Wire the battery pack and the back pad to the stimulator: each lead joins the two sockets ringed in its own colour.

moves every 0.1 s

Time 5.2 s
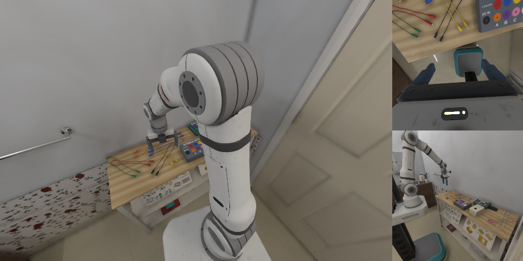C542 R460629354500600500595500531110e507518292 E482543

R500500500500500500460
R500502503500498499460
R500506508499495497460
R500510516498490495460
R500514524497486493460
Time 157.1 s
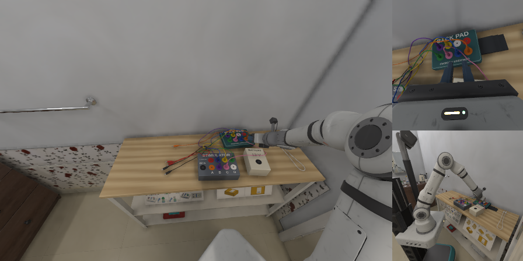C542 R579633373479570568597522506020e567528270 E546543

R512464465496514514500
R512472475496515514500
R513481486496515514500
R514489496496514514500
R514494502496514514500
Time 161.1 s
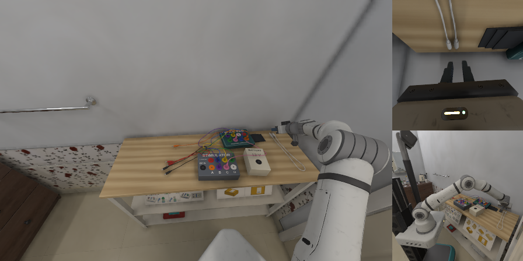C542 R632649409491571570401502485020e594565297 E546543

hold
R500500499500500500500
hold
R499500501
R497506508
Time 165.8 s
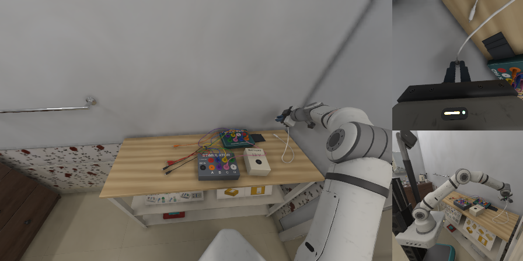C542 R627624408490572569447555435010e589554292 E546543

R490470499502486486500
R488470499503486486500
R487471498503486487500
R485472498502485486500
R482473498502485486500
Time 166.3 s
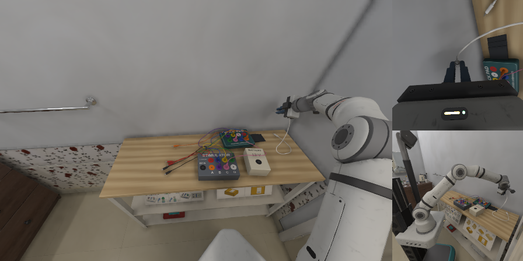C542 R620609407490572569481567428010e584546287 E546543

R480474498502486486500
R478477498502486486500
R475480498502486486500
R472485497502486486500
R470489497502486486500
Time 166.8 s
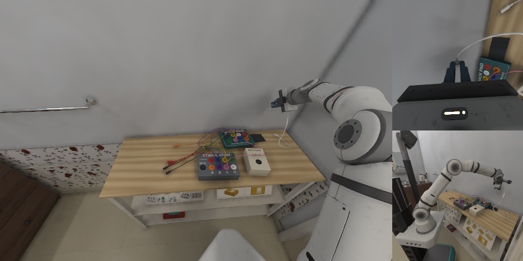C542 R607598406491571569517570430010e576539283 E546543

R469495497502485486500
R469501497502485486500
R470506496502486486500
R470510497502486486500
R472514497502486486500
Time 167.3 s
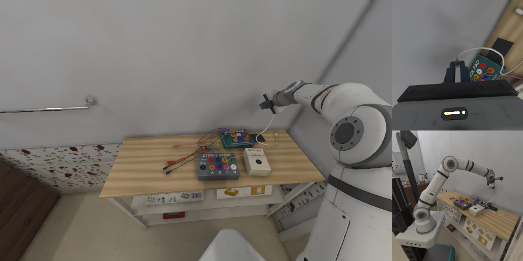C542 R591601405491571569551563442010e569534280 E546543

R474518497502485486500
R476521497502485486500
R478523498502486486500
R481525498502486486500
R483527498502486486500
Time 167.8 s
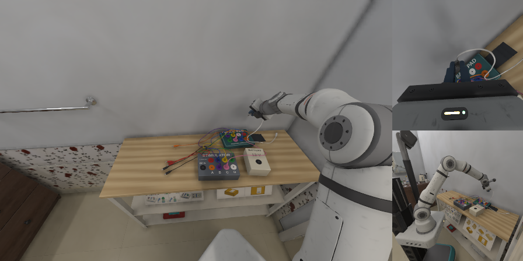C542 R580613404491571569579548461010e564534280 E546543

R485528498502486486500
R486529498502486486500
R488530499502485486500
R490530499502485486500
R492531499502485486500
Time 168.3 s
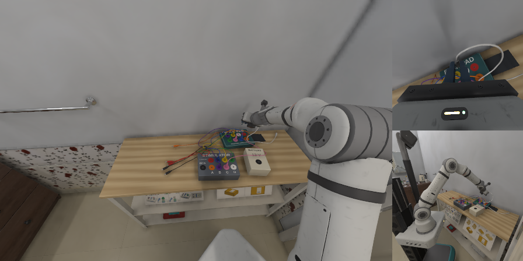C542 R574627403491571570594529483010e562537285 E546543

R494531499502486486500
R496529499502486485500
R497527499503486485500
R498521499502487488500
R500516499501490490500
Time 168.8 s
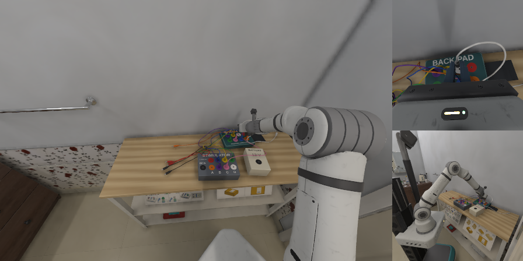C542 R572642403491571570600503509010e562542290 E546543

R500507500501494494500
hold
hold
hold
hold
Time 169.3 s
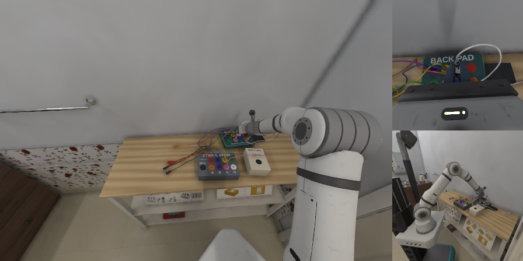C542 R572643403491571570599500512010e562543291 E546543

hold
hold
hold
hold
hold
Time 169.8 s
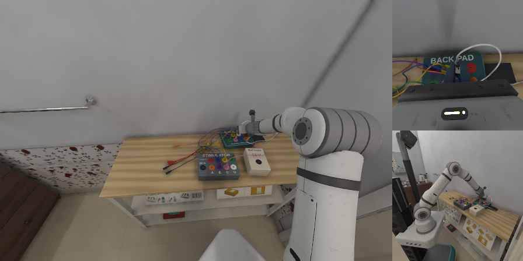C542 R572643403491571570599500512010e562543291 E546543

R501507499
R501514499
R500515499
R500509500
R500505500
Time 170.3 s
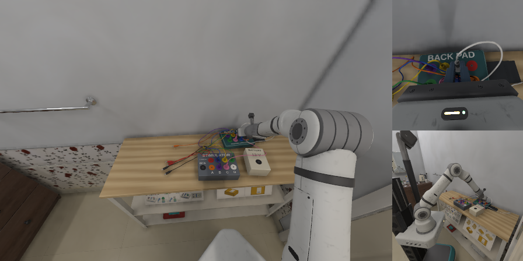C542 R572648403491571570599500513010e563545293 E546543

R500504501
R500504501
R500504500
R500504500
hold
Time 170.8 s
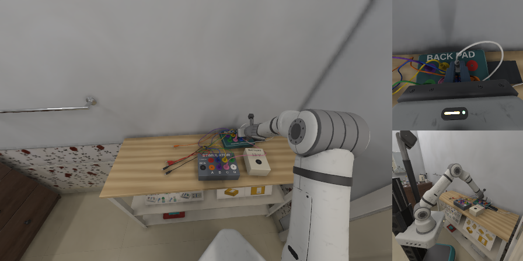C542 R572649403491570570599500513010e563546294 E546543

hold
R500507500
R500511500
R500514500
R500514500
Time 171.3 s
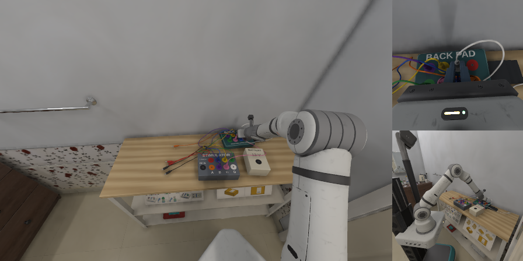C542 R572650403491570571599500513010e563547296 E546543

R500515500
R500513500
R500510501
R501504500
R501503500
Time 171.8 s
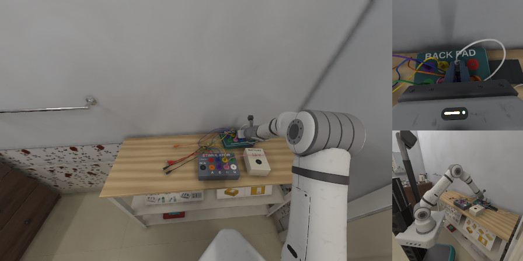C542 R572652403491570571599500513010e564547295 E546543

hold
hold
R501503500499500499510
hold
hold
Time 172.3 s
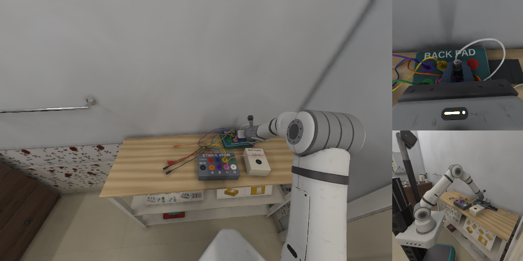C542 R572652403491571570599499513020e564547296 E546543

R499501501500500500500
R499499499
R501491492499497498500
R503481482498495494500
R504468473497491490500
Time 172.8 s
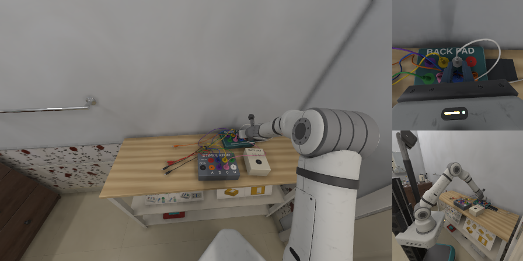C542 R572649399491572569599496517020e563544292 E546543

R503460468496488487507
R503455466496487486500
R502455467495486486500
R501454469495486486500
R502455473495486485500
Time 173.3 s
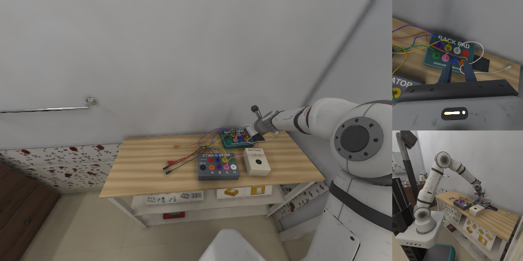C542 R574626383494579562588475540027e560528272 E546543

R507465482495487485500
R513477492495487485500
R519489500495486486500
R522495505495486486500
R525500508495487486500
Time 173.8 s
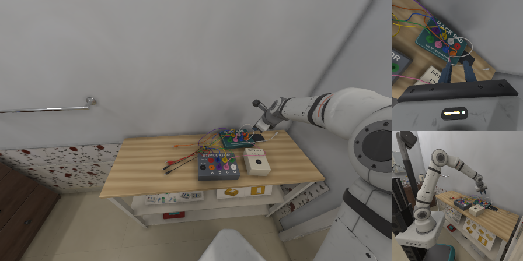C542 R582615379503585553564458564027e560525267 E546543

R527503511495487485500
R528505513495486485500
R529507514495486486500
R529509514496487486500
R530509515496487486500
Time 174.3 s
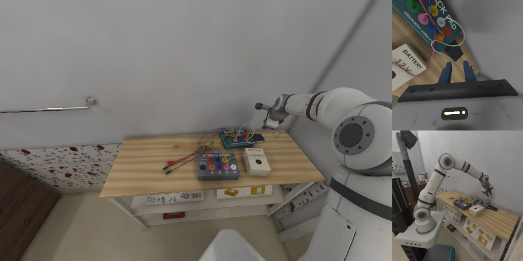C542 R597619386513587548534451580027e564531276 E546543

R529508516496487485500
R530509516496487485500
R530509516496486485500
R530510516496486486500
R530510516496487486500
